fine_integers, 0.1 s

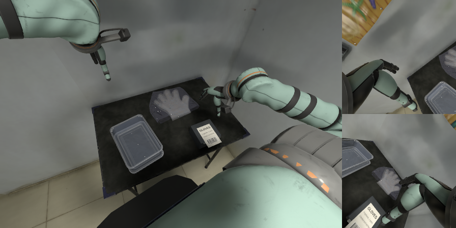R 291 -363 283, 0 0 -100, 100 0 0, 81, tips 13 -10 103, 18 89 104, 3 90 105. L 494 -62 439, 0 0 -100, -100 0 0, 81, tips 13 10 103, 18 -89 104, 3 -89 105. Base. Head -32 52. Camera 68 -38 716, 50 -32 -81, -53 -85 2
29052,-36335,28313,22200,22208,1,8060,1260,-1034,10330,1784,8897,10428,338,8962,10529,49417,-6172,43856,-22205,22201,-41,8060,1269,1030,10332,1783,-8900,10427,340,-8948,10526,0,0,0,-5543,9088

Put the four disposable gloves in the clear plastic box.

29614,-36706,28046,22242,22248,-4,8060,1258,-1031,10331,1784,8896,10429,337,8961,10529,50036,-6617,43527,-22220,22206,51,8060,1269,1029,10332,1783,-8900,10427,340,-8948,10526,26,-18,-1,-5543,9087
